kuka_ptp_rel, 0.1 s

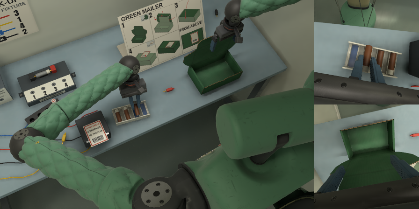R joints -45 126 17 124 95 -49 52, 601 -396 1085, 0 0 -100, 0 100 0, 110. L joints 62 32 -89 105 86 -95 63, 582 48 922, -43 9 -90, 19 98 0, 17. Torso joints 863. Base. Camera -20 366 2319, 36 -26 -90, -49 -87 6

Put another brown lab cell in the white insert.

L: PTP_REL {A1 -0.17, A2 -0.15, A3 -0.09, A4 -0.38, A5 -0.20, A6 0.15, A7 -0.23}
L: GRIP(11.9)
